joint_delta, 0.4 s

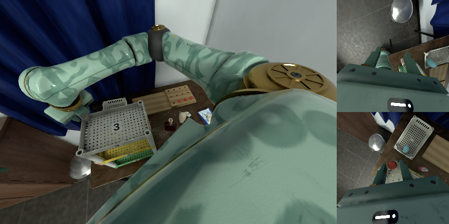R joints 88 16 -89 102 91 -100 105, 484 5 339, 41 9 -91, 23 -97 0, 35. L joints 61 50 -56 89 106 -113 -82, 512 329 278, 8 -4 -100, 48 -87 7, 63. Torso joints 430. Base. Head -47 57. Camera 86 -52 704, 37 -40 -84, -74 -68 0

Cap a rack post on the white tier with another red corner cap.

R522618534585547482465503 L501500500501501499502500 T499 B500500500
